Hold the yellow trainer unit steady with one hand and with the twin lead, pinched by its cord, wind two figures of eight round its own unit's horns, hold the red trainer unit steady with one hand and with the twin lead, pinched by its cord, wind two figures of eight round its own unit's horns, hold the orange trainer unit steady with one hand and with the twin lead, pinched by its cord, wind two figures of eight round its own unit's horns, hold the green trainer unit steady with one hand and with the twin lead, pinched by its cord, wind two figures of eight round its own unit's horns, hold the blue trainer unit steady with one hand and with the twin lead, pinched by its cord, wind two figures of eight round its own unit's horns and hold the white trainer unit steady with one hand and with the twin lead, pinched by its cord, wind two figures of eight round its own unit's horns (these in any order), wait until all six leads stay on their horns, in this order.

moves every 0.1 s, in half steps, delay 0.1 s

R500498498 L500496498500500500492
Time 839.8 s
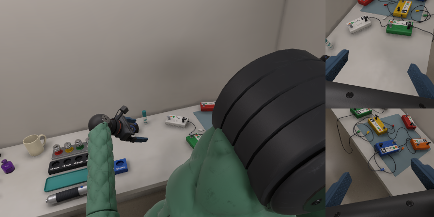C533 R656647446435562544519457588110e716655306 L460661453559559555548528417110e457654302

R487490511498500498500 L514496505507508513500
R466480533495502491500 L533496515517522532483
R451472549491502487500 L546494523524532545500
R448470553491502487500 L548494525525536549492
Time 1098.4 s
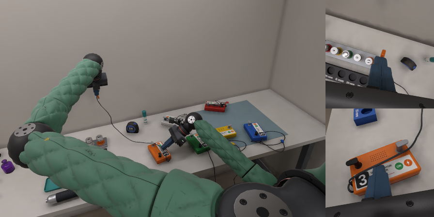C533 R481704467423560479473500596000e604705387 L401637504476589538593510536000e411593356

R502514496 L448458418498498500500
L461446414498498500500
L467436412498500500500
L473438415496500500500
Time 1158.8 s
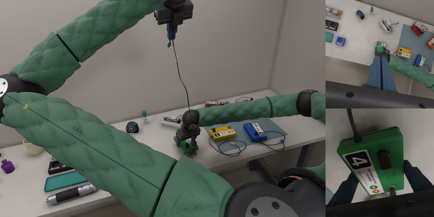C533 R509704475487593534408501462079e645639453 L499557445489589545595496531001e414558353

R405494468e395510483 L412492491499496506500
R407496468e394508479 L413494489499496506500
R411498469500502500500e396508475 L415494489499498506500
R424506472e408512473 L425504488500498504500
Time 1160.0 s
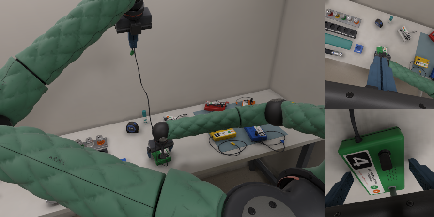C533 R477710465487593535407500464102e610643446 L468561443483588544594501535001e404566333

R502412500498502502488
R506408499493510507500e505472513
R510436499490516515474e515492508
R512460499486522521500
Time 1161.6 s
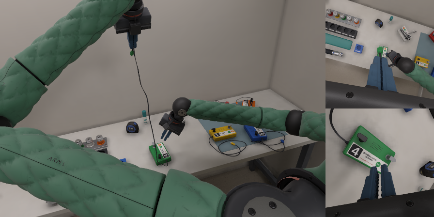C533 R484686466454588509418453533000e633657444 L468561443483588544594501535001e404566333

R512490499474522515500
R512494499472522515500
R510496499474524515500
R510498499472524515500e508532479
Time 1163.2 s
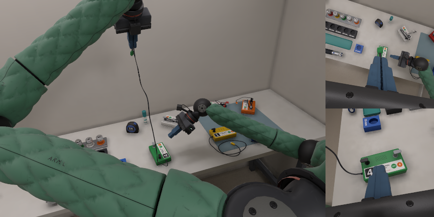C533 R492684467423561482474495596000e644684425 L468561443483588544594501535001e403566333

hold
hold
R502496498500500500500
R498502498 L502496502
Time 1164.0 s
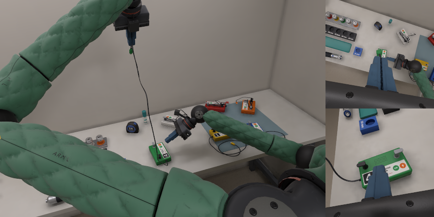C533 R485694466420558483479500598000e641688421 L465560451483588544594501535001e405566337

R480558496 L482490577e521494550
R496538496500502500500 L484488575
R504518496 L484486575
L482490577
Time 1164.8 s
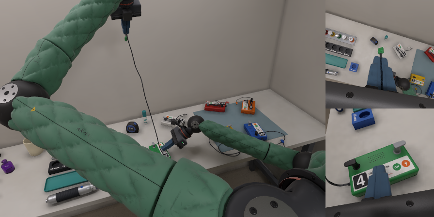C533 R481704466419557485481500598000e636693416 L456558485482588544594502535001e415564357

L481508570
L481528564
L477544572500500502500
L474554582
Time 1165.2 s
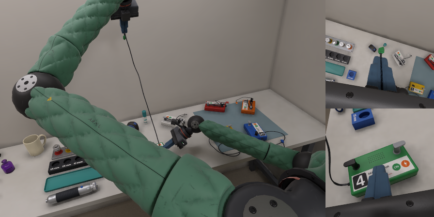C533 R481704466419556485481500598000e636693416 L452561498481588544593502535001e420563366

L471560587e540522562
L471560589e544522563
L471558587502500502500e549522567
L471560587
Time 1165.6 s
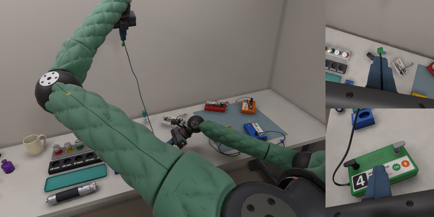C533 R481704466419557485481500598000e636693416 L445575519481588543594503535001e427567377

L474566582
L477574570
L486588541500500502500
L497604514e510552519
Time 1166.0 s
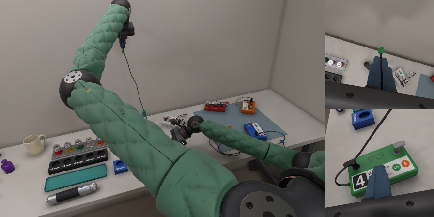C533 R481704466419556485481500598000e636693416 L439591535481588543594503535001e436573388

L502608498
L502608496502498502500
L504612498
L504608498500500502500
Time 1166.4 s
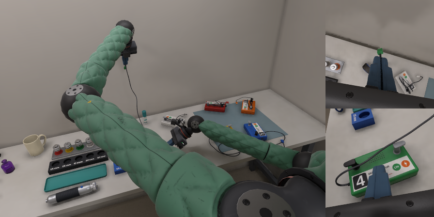C533 R481704466419557485481500598000e636693416 L439614536479588543593505536001e434583388

L504590498e507546511
L502566498e511530513
Re491494505 L502536498e514522516
hold
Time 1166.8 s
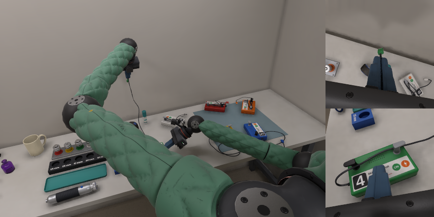C533 R481704466419556485481500598000e636693416 L438633536479588542593505536001e433592387

hold
hold
hold
L502496498
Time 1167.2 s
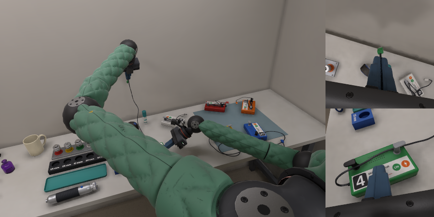C533 R481704466419557485481500598000e637693416 L439633536479588543593505536001e433593387

hold
L500496500
hold
hold
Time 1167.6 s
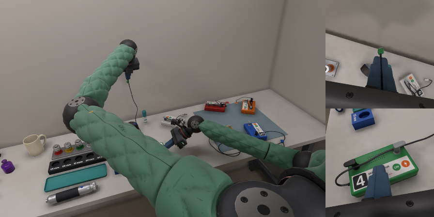C533 R481704466419557485481500598000e637692416 L438633536479588543593505536001e433593387

hold
hold
hold
L521508512
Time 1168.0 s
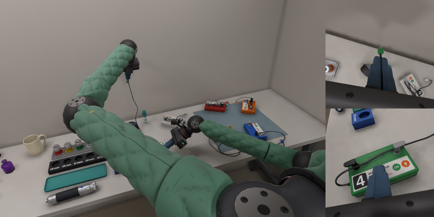C533 R481704466419557485481500598000e637692416 L438633536479588543593505536001e433593387

L537520528502500500500
L552528540504498502500
R504514498 L554528540504498502500
L549526535504500500500
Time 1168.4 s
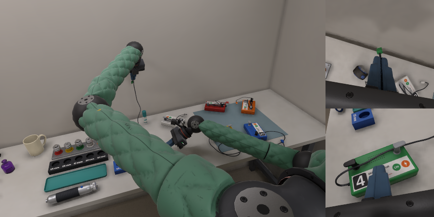C533 R481704466419557485481500598000e637692416 L446638543478587544593505536001e438595391

L538518526504500500500
L521508514
R500514496
hold
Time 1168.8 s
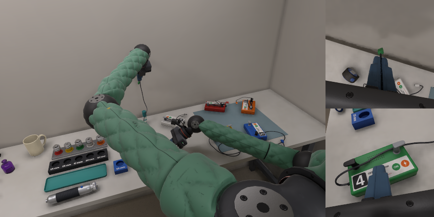C533 R481704466419557485481500598000e637692416 L452642548478586545593505537001e444597397

hold
hold
L504496498
hold
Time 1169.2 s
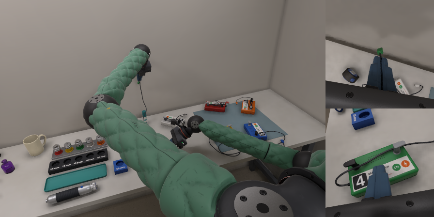C533 R481704466419557485481500598000e637692416 L452642548478586545593505536001e444597397

L504496498
R504514498 L504498498
hold
hold
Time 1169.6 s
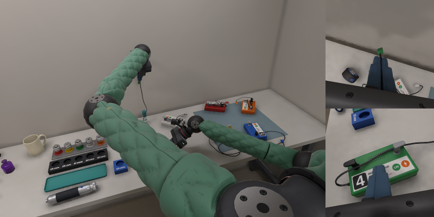C533 R481704466419557485481500598000e637692416 L452642548478586545593505537001e444597397

R502514496
L502480498
L502450498
L504420498e520464518
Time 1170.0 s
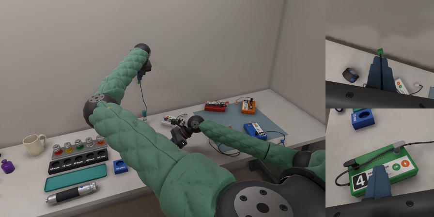C533 R481704466419557485481500598000e637693416 L452640548478586545593505536001e444597397

L504402498
L504394500
L504392500
L506390501
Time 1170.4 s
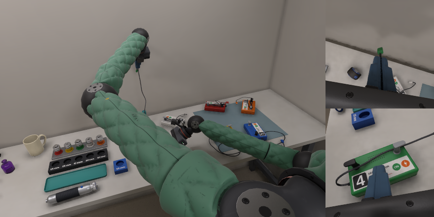C533 R481704466419557485481500598000e637693416 L452623548478586545593505537001e444588397

L504392500500498500500
L504410500e536460522
L502444498
L502500498502500500500
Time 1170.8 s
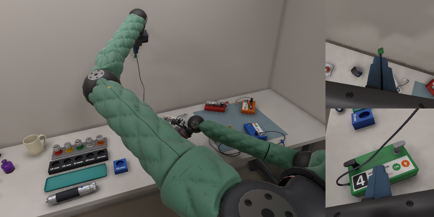C533 R481704466419557485481500598000e637692416 L453600548478586545593504537001e448578399

L502558500
L502594500
L502606498e505554511
L502604496
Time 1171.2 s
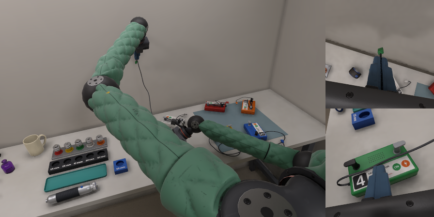C533 R481704466419557485481500598000e637692416 L453613548478586546593504537001e446582398

L504598496
L504604496
L502600498
L502590498
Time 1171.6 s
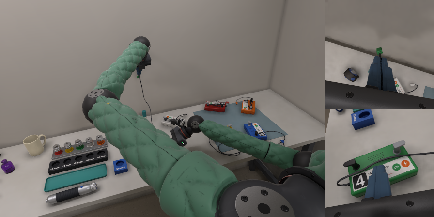C533 R481704466419557485481500598000e637692416 L453635548478586546593504537001e444593397

L504572498
L504544496e519524514
L504518496
L502500498
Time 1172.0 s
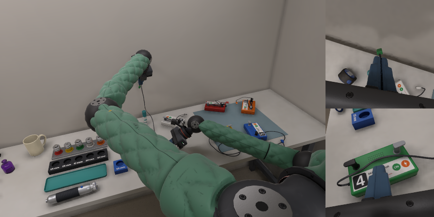C533 R481704466419557485481500598000e637692416 L453649548478586546593504537001e444600397

hold
hold
L502496498
hold
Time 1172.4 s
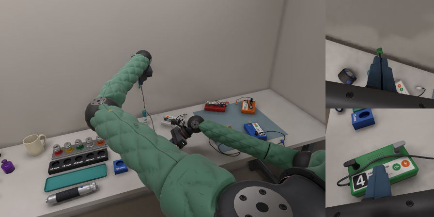C533 R481704466419557485481500598000e637693416 L453649548478586546593504537001e444600397

L495492493
L474476477500500502500
L450460461498498502500
L431448449496498502500
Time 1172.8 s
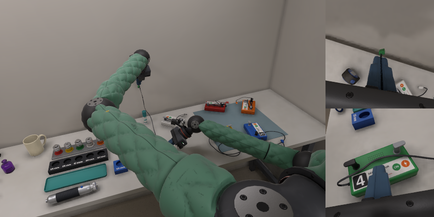C533 R481704466419557485481500598000e637693416 L449646545477586546593505537001e442600395

L422450440494500501500
L418464435
L419480431496500500500e459496454
L415494427e457500451
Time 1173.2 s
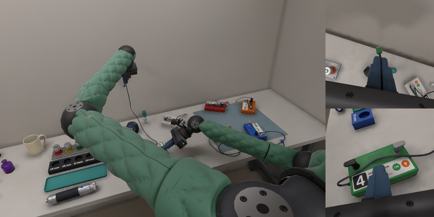C533 R481704466419557485481500598000e637693416 L432638533476587543593507537001e431596385

L415498425498500502500e457504445
L417502425498500502500
L413500425
L417502427496500500500
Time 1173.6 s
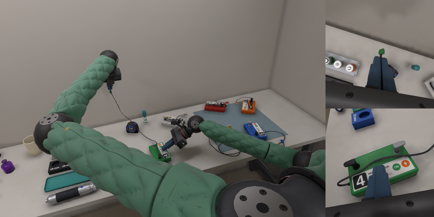C533 R481704466419557485481500598000e637692416 L415638520475587542592508537001e419595370

L415502425
L417498423496500502500e471500447
L425486424
L438458421498498500500
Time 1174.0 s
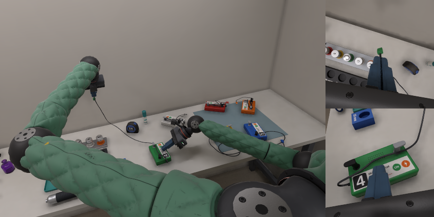C533 R481704466419557485481500598000e637693416 L395639502475588540592509537001e410596355

L456436421498498500500
L464424420496500502500
L466424420496500502500
L466422422
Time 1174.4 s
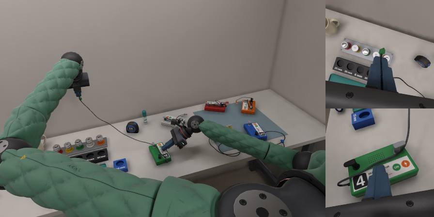C533 R481704466419557485481500598000e637693416 L384627486474589538592511537001e403592340

L469430426498500500500e486478456
Re488494501 L472438437496500500500
L482454456e497488486
Re488504503 L490478477
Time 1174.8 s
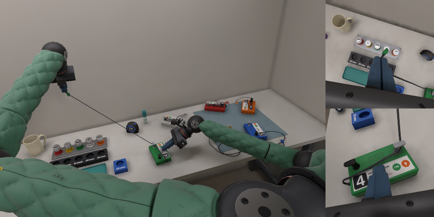C533 R481704466419557485481500598000e637692416 L378614473474589537592511537001e399587328

L499486494e503498512
hold
L500500496
hold
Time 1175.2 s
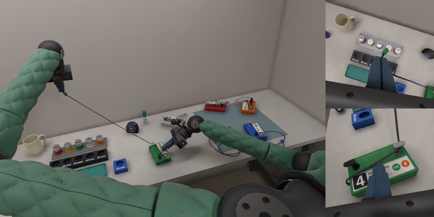C533 R481704466419557485481500598000e637693417 L377612470474590536592511537001e399587326

hold
hold
hold
hold
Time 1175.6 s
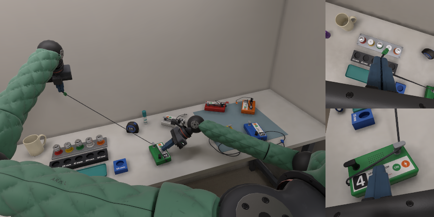C533 R481704466419557485481500598000e637693417 L376612470474590536592511538001e399587326

hold
hold
L529480493
L558462486
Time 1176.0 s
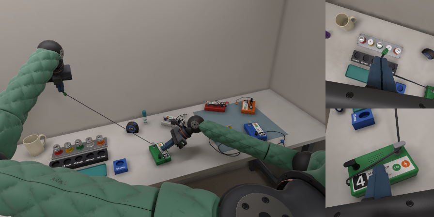C533 R481704466419557485481500598000e637693417 L377612470474590536592511538001e399587326

L580448480
L591444477498500500500
L597442476
L595444478496502500500e505478513
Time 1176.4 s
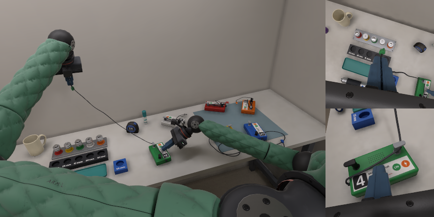C533 R481704466419557485481500598000e637693417 L393601466474590536592511538001e399585324

L595442478
L597440478
L593444477
L593444477498500498500
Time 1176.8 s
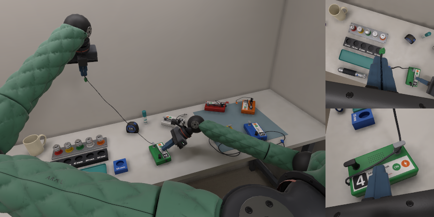C533 R481704466419557485481500598000e637693417 L413590461474590535592512537001e399580324

L597454476
L603466474496502500500e509480527
L610474471
L610478471
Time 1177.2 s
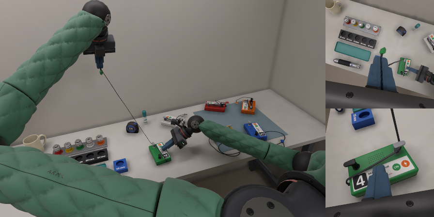C533 R481704466419557485481500598000e637693417 L433582455475591534593512536001e400576327

L607484473498500498500
L609484473496502498500
L610486471e514482538
L612488471
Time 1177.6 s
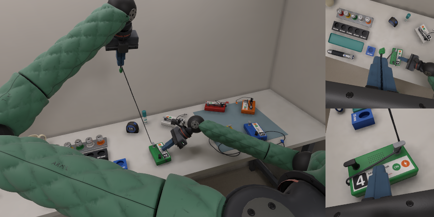C533 R481704466419557485481500598000e637693417 L452579450476591533593512535001e402573333

L609496473498500500500
L609510477496502498500
L607516481
L610520481e525474549
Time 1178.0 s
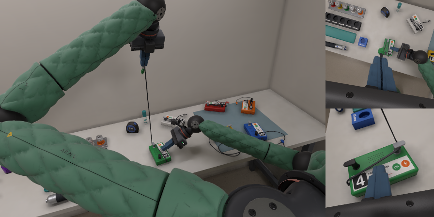C533 R481704466419557485481500598000e637693417 L478580444477592532593512534001e406570341

L609520481498500500500e530456545
L607522479e531468551
L605526477496502500500e532492562
L603534472e535480556
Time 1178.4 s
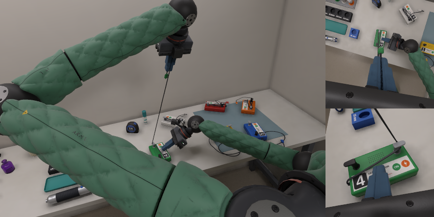C533 R481704466419557485481500598000e637693417 L500585440476592531593512534001e412562351

L592542465496502500500e530468539
L583550456496500500500e526482537
L580558450496500500500e526504545
L579564452494500499500e529514553
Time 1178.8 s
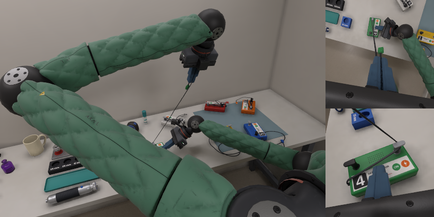C533 R481704466419557485481500598000e637693417 L518595432476593529593514533001e419557360

L577562456494500499500
L577566456494500499500
L558578466496502500500
L534596479496502500500
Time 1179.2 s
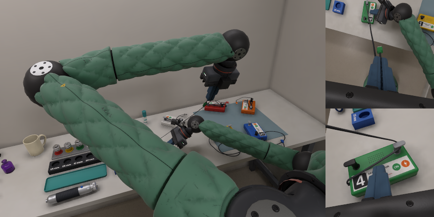C533 R481704466419557485481500598000e636693417 L534609422476594526593515532001e426559372

L515606489494500499500e503558526
L507604495494500501500
L504606496
L504602496496500502500
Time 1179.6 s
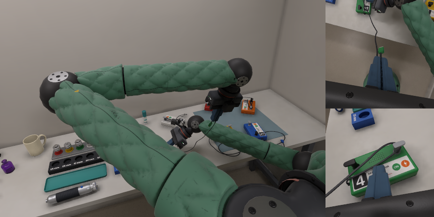C533 R481704466419557485481500598000e636693417 L536632421476594522594517531001e428569379

L504584496496500500500
L504566496
L504536496
hold
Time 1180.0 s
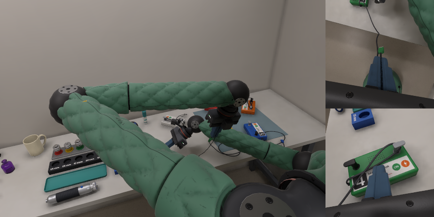C533 R481704466419557485481500598000e636693417 L536648421476595521594517531001e429581382

hold
L502496500
hold
hold
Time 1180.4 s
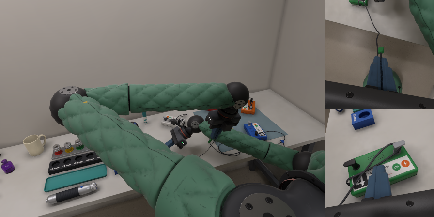C533 R481704466419557485481500598000e636693417 L537649420476595521594517531001e429582382

L502498500
L500498500
hold
hold
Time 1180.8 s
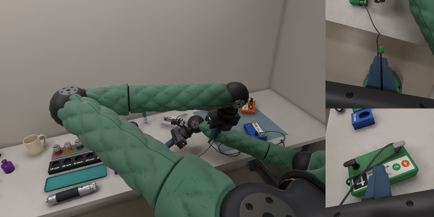C533 R481704466419557485481500598000e636693417 L536649421476595521594517531001e429582382

hold
L473496489498500502500
L440494478e454494439
L415492467
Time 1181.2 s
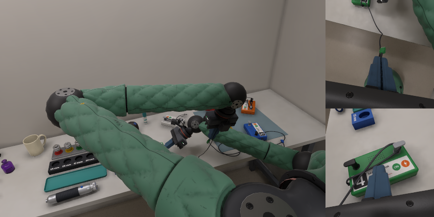C533 R481704466419557485481500598000e636693417 L532649419475595520593518531001e427582380

R500514496 L401492462500498502500
L398494459
L397492461
R504514498 L399490464498500502500
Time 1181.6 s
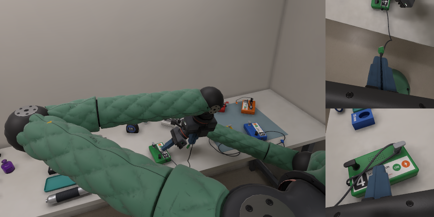C533 R481704466419557485481500598000e636693417 L511648412475595519593519531001e412581358

L399492466e451508372
L399494468498498504500e458506375
L396496471e465512374
L396500477e474520379
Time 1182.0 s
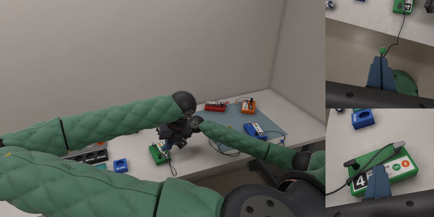C533 R481704466419557485481500598000e637693417 L489647405473595518593520532001e401583330

L391502485498500504500e478518385
L395504487
L393504489498498504500
L395504487
